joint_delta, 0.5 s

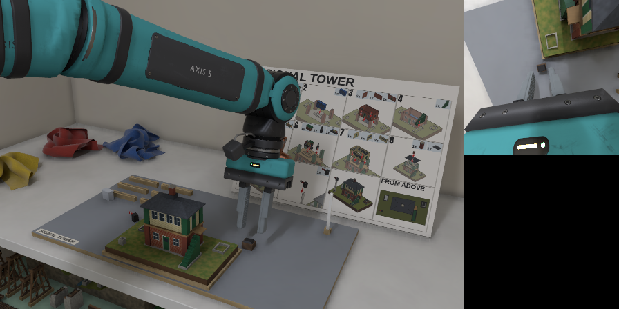R joints 28 10 99 -5 84 -19, 609 -314 53, -26 4 -97, 13 99 0, 28. Camera -62 -475 450, 89 27 -36, 29 -96 2

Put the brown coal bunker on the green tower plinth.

R502498519500483500502
